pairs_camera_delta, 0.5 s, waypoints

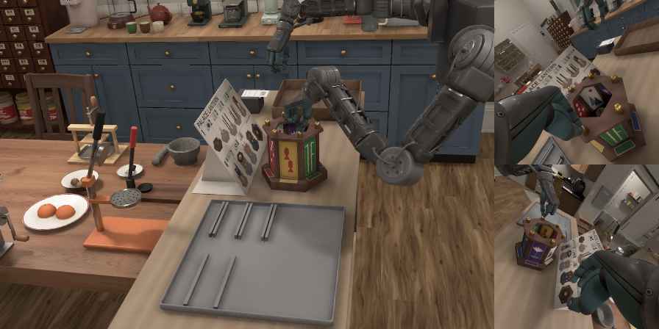R 127 -362 2074, 7 87 48, -59 43 -69, 28, tips 15 26 124, 24 68 125, 6 69 125, -10 41 66. L 169 -118 1768, 6 87 49, 72 30 -62, 0, tips 15 -39 125, 17 -51 126, 6 -43 74, -10 -40 66. Base. Camera 988, -7 -87 -48

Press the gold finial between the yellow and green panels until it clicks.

R: position x=+1 y=+0 z=+0 rotation rx=+0.0 ry=+0.0 rz=-0.1 grip=-1 thumb thumb_x=+0 thumb_y=+0 thumb_z=+0 index index_x=+0 index_y=+0 index_z=+0 middle middle_x=+0 middle_y=-1 middle_z=-1 ring ring_x=+0 ring_y=+0 ring_z=+0 | L: position x=+5 y=+10 z=+3 rotation rx=-0.4 ry=+0.3 rz=-0.4 grip=+1 thumb thumb_x=+1 thumb_y=-7 thumb_z=-3 index index_x=+1 index_y=+7 index_z=-3 middle middle_x=+0 middle_y=+0 middle_z=-5 ring ring_x=+0 ring_y=+0 ring_z=-5 | base forward=+0 left=+0 turn_left=+0.0
